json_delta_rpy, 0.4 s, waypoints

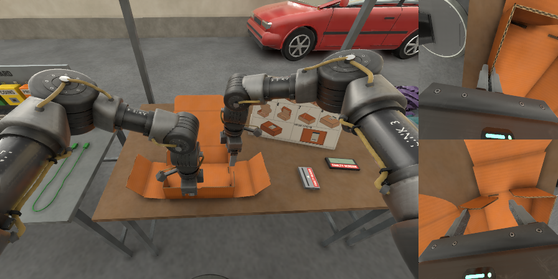R 571 -134 96, 2 0 -100, -100 1 -2, 88. L 443 27 53, -1 0 -100, 100 -3 -1, 3. Base. Camera 130 -7 619, 71 -7 -70, -9 -100 0

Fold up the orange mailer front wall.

{"right": {"position": {"x": -45.2, "y": 2.8, "z": -13.4}, "rotation": {"roll": 0.1, "pitch": 1.4, "yaw": 0.0}, "grip": 0.79}, "left": {"position": {"x": 2.8, "y": -0.4, "z": -3.8}, "rotation": {"roll": 0.1, "pitch": -0.3, "yaw": 1.2}, "grip": 0.00}}
